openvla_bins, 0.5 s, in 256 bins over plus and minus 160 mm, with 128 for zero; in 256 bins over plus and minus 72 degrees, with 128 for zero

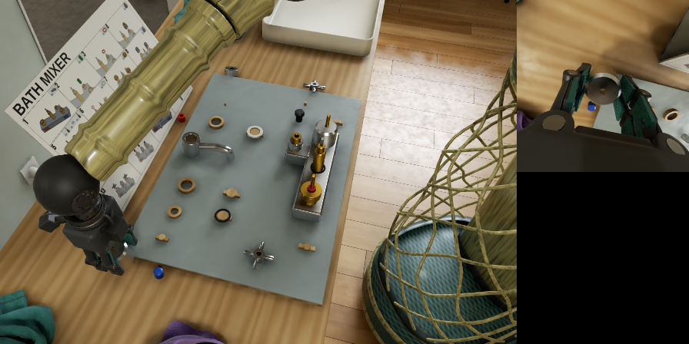R -262 146 831, 3 55 83, 26 -81 53, 48. Camera 797, 0 -63 -78

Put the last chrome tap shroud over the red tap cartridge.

197 94 122 126 127 128 87
